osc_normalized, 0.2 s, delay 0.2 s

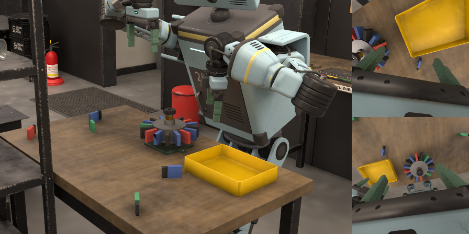R 432 -3 384, 0 0 -100, 0 -100 0, 110. L 318 212 207, -7 -14 -99, 55 82 -16, 110. Base. Camera 1363 1268 682, -61 -72 -32, -77 64 2

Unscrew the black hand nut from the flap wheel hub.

[0.000, 0.000, 0.000, 0.000, 0.000, 0.000, -1.00, -0.015, -0.038, -0.002, 0.066, -0.043, -0.084, -1.00, 0.000, 0.000, 0.000]
